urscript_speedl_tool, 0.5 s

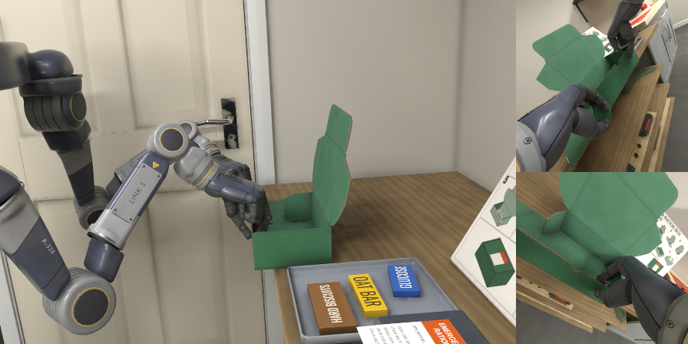R -34 367 885, 14 99 1, 99 -14 4, 0, tips 16 39 124, 25 54 126, 8 53 126, -10 43 56, -22 42 50. L -74 389 1102, 24 93 -28, -71 37 60, 14, tips 15 -33 124, 24 -61 125, 7 -62 125, -10 -40 66, -21 -39 60. Base. Camera 1247, -2 27 96, 100 6 0

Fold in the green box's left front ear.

speedl(in_tool([0.000, 0.000, 0.000, 0.00, 0.00, 0.00]), a=5) # right
rq_move(181) # right
set_thumb([-0.001, -0.029, 0.000]) # right
set_index([0.000, 0.031, 0.000]) # right
set_middle([-0.001, 0.032, 0.000]) # right
set_ring([0.000, -0.005, 0.010]) # right
set_little([0.000, -0.003, 0.009]) # right
speedl(in_tool([0.000, 0.000, 0.000, 0.00, 0.00, 0.00]), a=5) # left
rq_move(216) # left
set_thumb([0.000, 0.000, 0.000]) # left
set_index([0.000, 0.000, 0.000]) # left
set_middle([-0.001, -0.002, 0.002]) # left
set_ring([0.000, 0.000, 0.000]) # left
set_little([0.000, 0.000, 0.000]) # left
set_base([0.000, 0.000, 0.000])
